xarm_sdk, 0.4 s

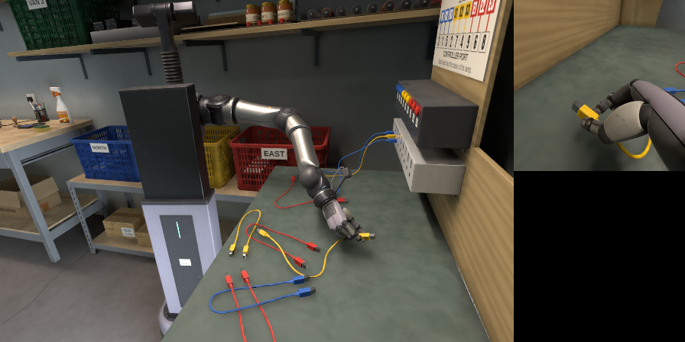R -406 -612 55, -12 -72 -69, -98 17 -2, 0, tips 18 30 103, 13 49 105, 6 38 53, -9 36 46. Base. Camera -1060 -458 521, 91 14 -39, 12 -99 -7
arm.set_servo_cartesian([-406.2, -611.8, 55.4, -178.7, -46.6, -101.0])
arm.set_gripper_position(5)
arm.move_thumb(17.6, 30.1, 103.3)
arm.move_index(13.3, 48.9, 104.5)
arm.move_middle(5.6, 37.5, 52.6)
arm.move_ring(-9.0, 36.4, 46.2)
base.move(0.0, 0.0, 0.0)

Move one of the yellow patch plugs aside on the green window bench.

arm.set_servo_cartesian([-408.8, -613.9, 18.8, -179.8, -46.6, -100.6])
arm.set_gripper_position(0)
arm.move_thumb(13.5, 39.1, 100.3)
arm.move_index(15.3, 39.0, 101.5)
arm.move_middle(5.5, 37.1, 53.3)
base.move(0.0, -0.1, 0.0)
